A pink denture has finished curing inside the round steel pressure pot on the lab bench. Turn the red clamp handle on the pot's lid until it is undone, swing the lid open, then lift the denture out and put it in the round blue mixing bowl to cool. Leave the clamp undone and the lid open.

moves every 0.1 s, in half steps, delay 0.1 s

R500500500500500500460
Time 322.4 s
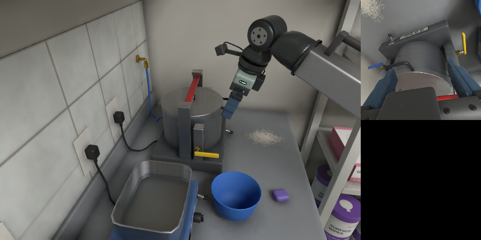C533 R534589402477594524459512410094e564545372

R495498507508492498500
R486492519519478494500
R475486532532460487500
R469482543540450482500
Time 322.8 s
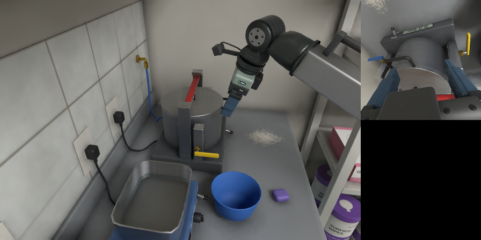C533 R533588405476593530469522408081e563545371

R463480548545444475500
R463480548547444469500
R463482548544444464500
R465482547538446458500
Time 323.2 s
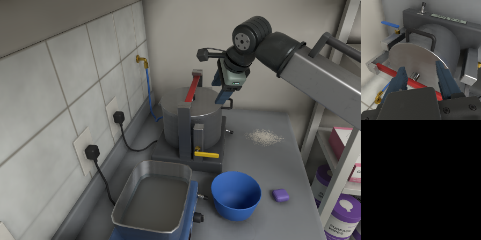C533 R525584414478584549512552416054e556545370

R465484547533448452500
R465488545528450448500
R467492544521452443500
R470496540510456440500
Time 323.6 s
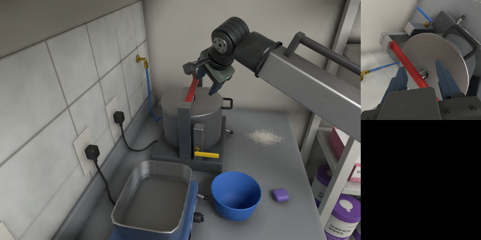C533 R518582424485578561560556442054e545545373

R473500538502458437500
R473502538498458435500
R477504536495462441500
R478510535494468448500
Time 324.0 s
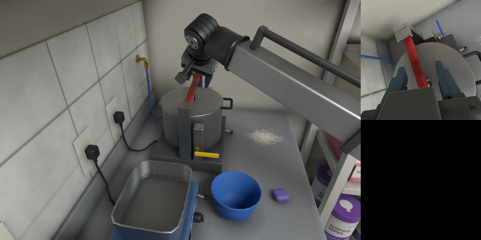C533 R512582432503580560592522467054e530544381

R491522533495478466500
R498540533496488481496
R506542531
R503532521501500497462
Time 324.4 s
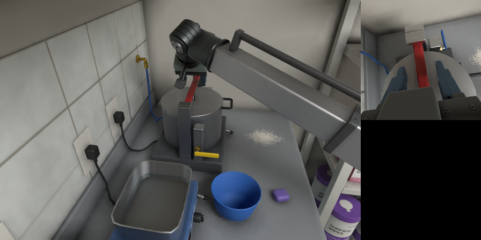C533 R510587439512580559598500480054e521547389

R503518510
R500510504
hold
hold
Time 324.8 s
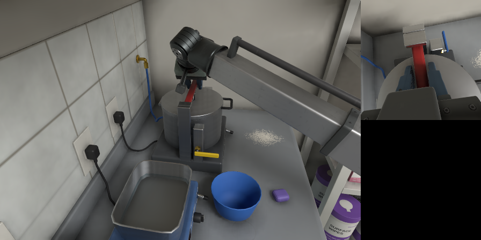C533 R511591441513580559598499480025e521552391

R498502501500498500500
R492500502500490500500
R485500502498478501500
R476500502501468502500
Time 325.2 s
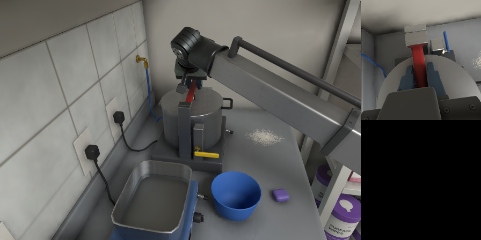C533 R510591441510580559599499484025e522552391

R473500501501462502500
R470500500500460500500
R469502499498460501500
R469502497498460501500
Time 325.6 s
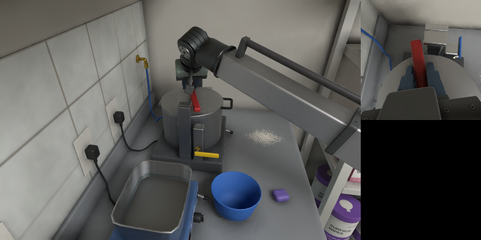C533 R505591442494580560599499511025e526552391

R469500494501460502500
R468500492501460502500
R467500491501462502500
R468502488498460501500
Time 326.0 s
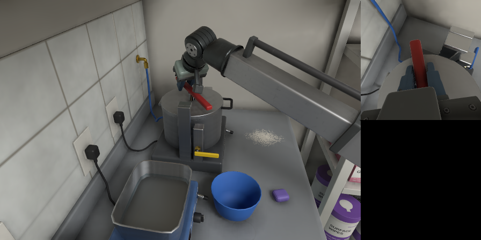C533 R500591440477580556592499539025e530552392

R470500487498462501500
R472500486500462500500
R471500484501462502500
R471500482501460502500
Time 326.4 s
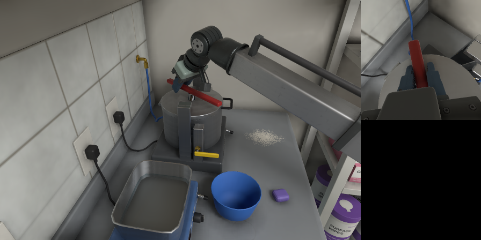C533 R496591438463580547578499563025e534552394

R471500482501460502500
R472500479499460503500
R471500477499460503500
R473502476498462501500
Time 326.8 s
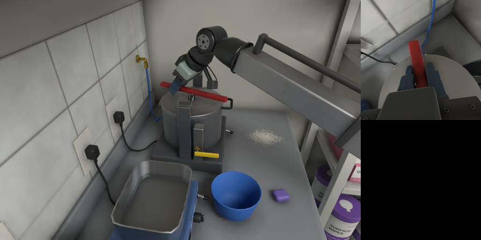C533 R493591434451580534557500582025e537552397

R475502475500462500500
R474502473501460502500
R475500472499462503500
R477500476499470503500
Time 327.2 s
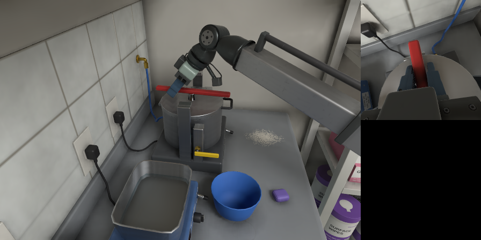C533 R491591429443580519532499595025e539552400

R479500479498478501511
R481502483498486501500
R481502483498490501500
hold
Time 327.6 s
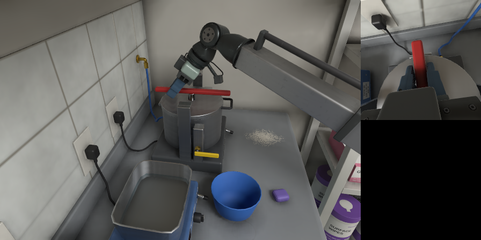C533 R490591428441580511518499598025e540552404

R487502489
hold
hold
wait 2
R524496489499502503540
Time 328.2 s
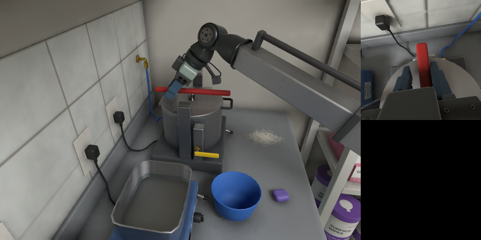C533 R488591427441580510517500599037e539552403

R553490484500504504540
R590484477500504504540
R609484474500504504540
R620490477500504504540
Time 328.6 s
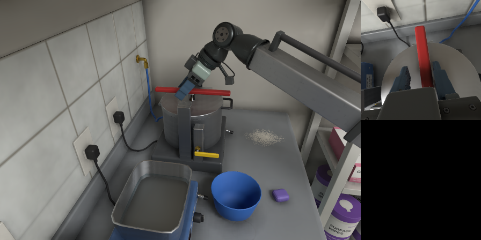C533 R500589424439578512519500598048e548552400

R614498475500502504536
R614502478500500504500
R606506477500500504500
R582522482500500504500
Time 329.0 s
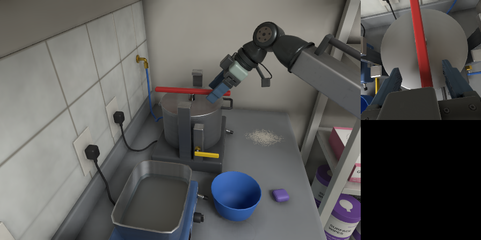C533 R524588419436576513520500598081e573552394

R550538488502500503500
R519540496
R504530500500500500473
R498518501
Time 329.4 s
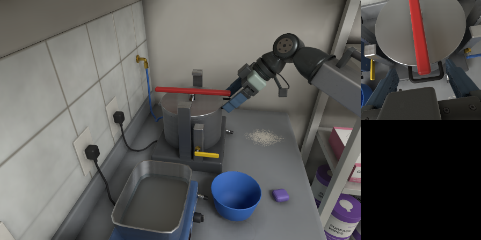C533 R534595417435575513520500598089e585559390

R498508501
hold
R497502495498500501500
hold
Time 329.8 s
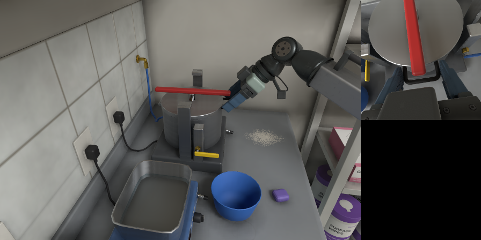C533 R534597419435575515521499598067e585561391

hold
R497502486497498499493
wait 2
R495478487497498504500
R490452487498498505500
R482418489498498508500
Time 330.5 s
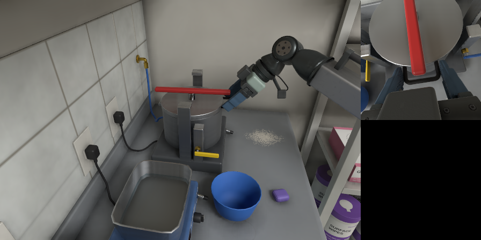C533 R534594419434574515521498598068e585560391

R473402492497498511500
R459394496498498513500
R448398497500498512500
R436402499501498513500
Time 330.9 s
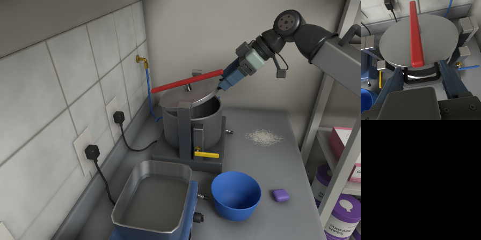C533 R529576420431570516520498598068e583547392

R428410501499498514500
R417418503499498514500
R411428504498498513500
R403440506498498513500
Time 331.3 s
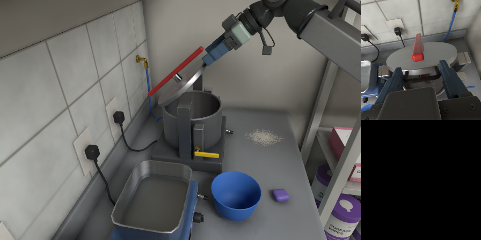C533 R516557423426565517521498598068e574532394

R398448506498496513500
R392460508498498513500
R389470510497498511500
R394484507499498510500
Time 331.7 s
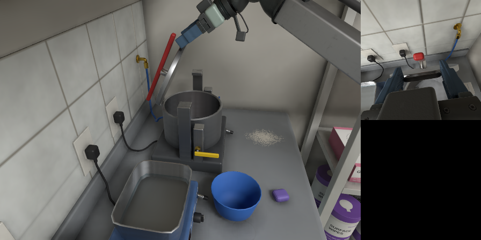C533 R497546427421559518521498598068e560524398

R403494506499498510500
R423502502
R439506497497498504517
R463510491
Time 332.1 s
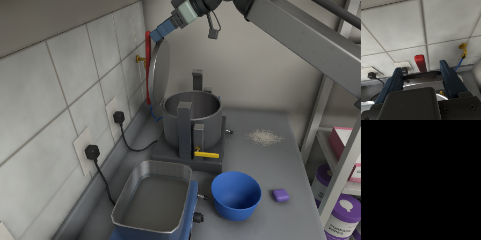C533 R481544430418554518520499598068e545522403

R477510488497500502500
R487508489
hold
R497500499
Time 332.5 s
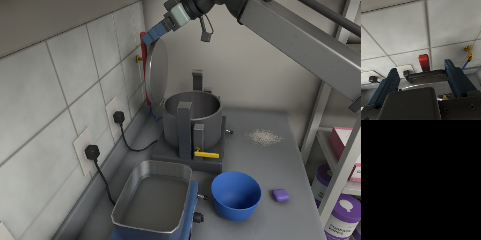C533 R477545429417554517521500598085e540524402

R499500498500498500500
R500500500
hold
hold
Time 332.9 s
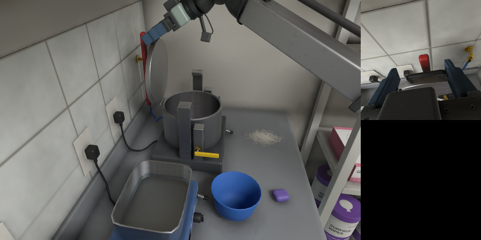C533 R477545429417554517520500598085e540524402

R528508493497500490500
R557518487495500480500
R575534483494500469500
R574554484492500461500
R568570487490502457500
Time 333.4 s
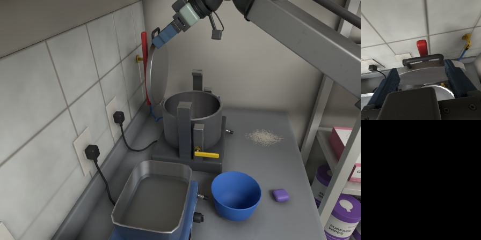C533 R486548427425564515519500598085e545522401

R554580490490500457500
R542588493492500457500
R533592493492500457490
R530594492490500457500
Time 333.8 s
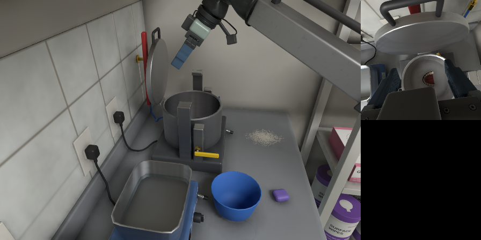C533 R498565424447584511520500598085e544526401

R531594494491500459500
R527604494492500457500
R520606495493500458500
R512602498491500464500
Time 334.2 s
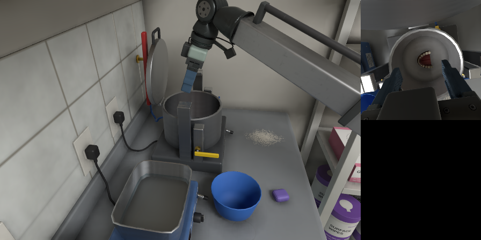C533 R505585423475597505520500598075e536538403

R509588500492500470500
R502568499495500478500
R501548497498500485500
R502526499
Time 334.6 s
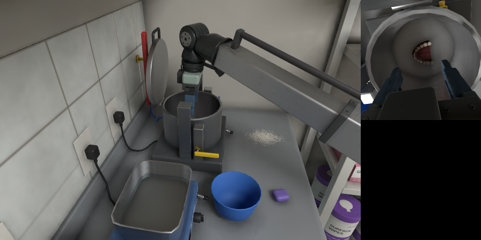C533 R506603423497600500520500598075e526553406

hold
hold
hold
R500522500
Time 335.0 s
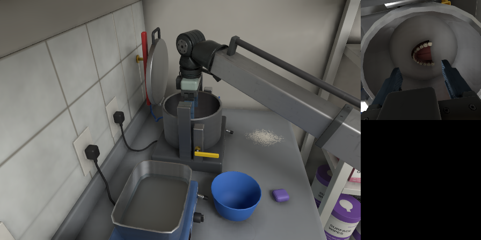C533 R507607423500600500520500598075e524556406

R502546499499502498500
R502568499
R503572498500502500500
R502564499
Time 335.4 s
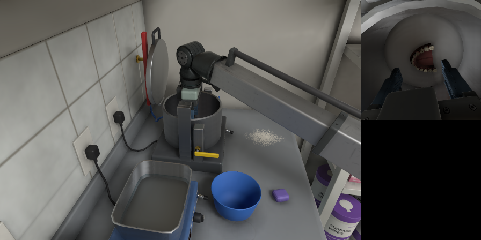C533 R507617423501600500521500598075e524563406

R503550501
R500532500
R500520500500502500467
R500510500
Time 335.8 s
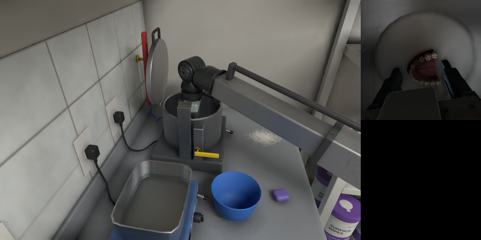C533 R507626423500600500521500598075e525573405

R500506500500500500500
hold
hold
hold
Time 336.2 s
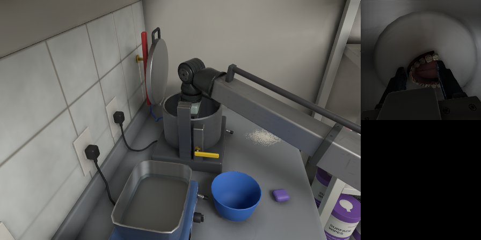C533 R507627423500600500522500598053e525574405

hold
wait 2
R500476500
R500450500
R501418502502500503500
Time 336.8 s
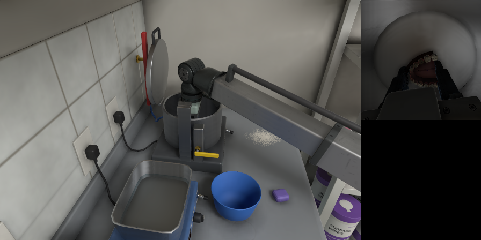C533 R507626423500600500522500598050e525573405

R501398502506500506500
R504386500510500510500
R508388493514500513500
R519404473518500520500
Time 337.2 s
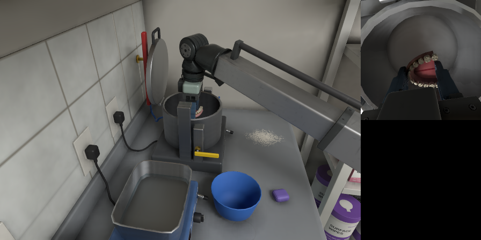C533 R507606423496600504522497598050e527555404

R529422449524500526500
R539454426526500531500
R543484412526500531500
R547502403526500529500
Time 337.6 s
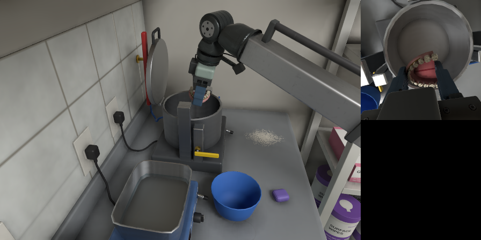C533 R513590414479596519523486596050e542543387

R546508401521500525500
R540512400514500517500
R534518396507500508500
R528530390496500497500
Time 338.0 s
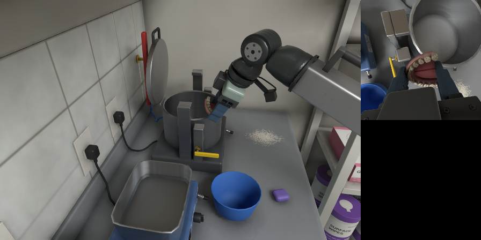C533 R522591393463587533527476593050e561550359

R521540390486498487500
R514548394478498478500
R510552394472500470500
R508552408472500470500
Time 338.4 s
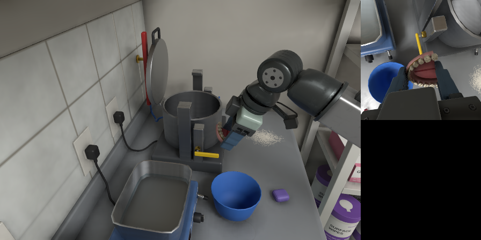C533 R527599371469591526524481595050e564555341

R508550424473500472500
R506542449478500478500
R502534467484500484500
R503518485
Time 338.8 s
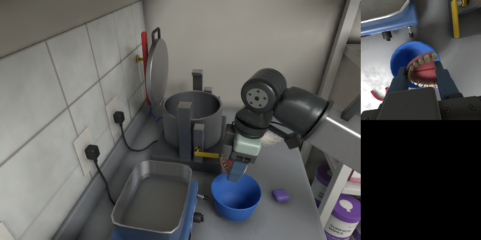C533 R529609355488599509522494597050e556560336

R502506495
R502500499499500498500
hold
hold
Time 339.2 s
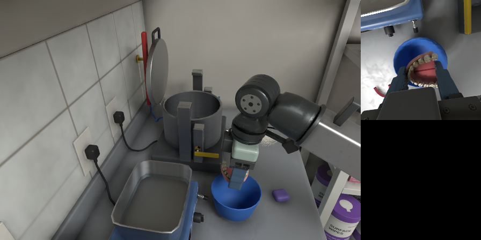C533 R530611353491599506522496597050e554562336

R503528498497500495500
R507558496492500490500
R509584495491500489500
R510588497492500490500
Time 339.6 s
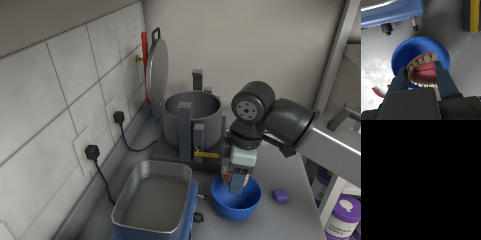C533 R530617352495600503522498598050e553567337

R506582499496500493500
R502560499
R500536500
R500522500500500500510
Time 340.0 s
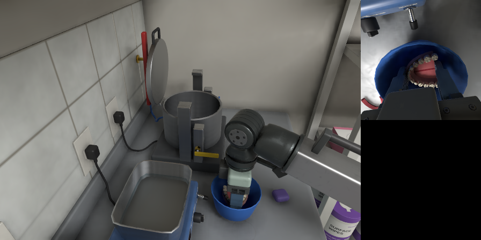C533 R531633352500600500522500598050e552581338

R500510500500500500505
hold
R500502500
hold
